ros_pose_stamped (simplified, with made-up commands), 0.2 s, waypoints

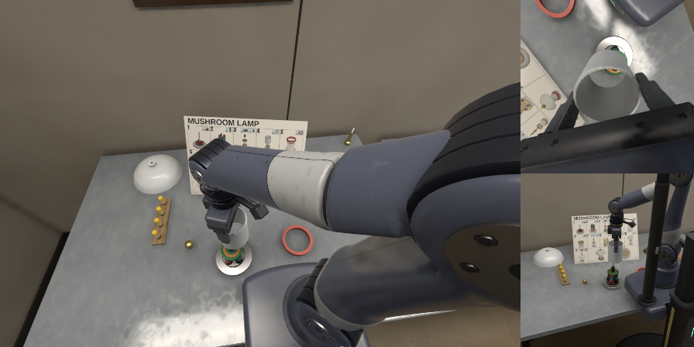R 258 188 239, 0 -1 -100, -94 34 0, 80. Base. Head -7 53. Camera 14 145 750, 60 -7 -80, -12 -99 0
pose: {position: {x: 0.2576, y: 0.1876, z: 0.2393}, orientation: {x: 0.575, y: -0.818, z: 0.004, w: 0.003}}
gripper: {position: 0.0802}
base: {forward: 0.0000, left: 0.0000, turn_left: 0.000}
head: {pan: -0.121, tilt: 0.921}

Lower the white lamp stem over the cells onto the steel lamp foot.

pose: {position: {x: 0.2451, y: 0.2019, z: 0.2200}, orientation: {x: 0.573, y: -0.819, z: 0.001, w: 0.003}}
gripper: {position: 0.0707}
base: {forward: 0.0001, left: 0.0000, turn_left: 0.000}
